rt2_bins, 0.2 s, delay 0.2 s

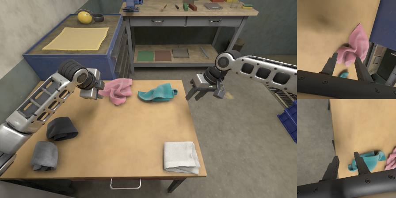R 514 -200 907, 8 30 -95, -22 94 28, 40. L 541 216 921, 49 -4 -87, 87 -9 49, 46. Base. Head 0 49. Camera 118 0 1347, 66 0 -75, 0 -100 0

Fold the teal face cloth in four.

0 130 130 127 114 124 150 162 131 121 127 127 125 119 155 128 128 128 128 128
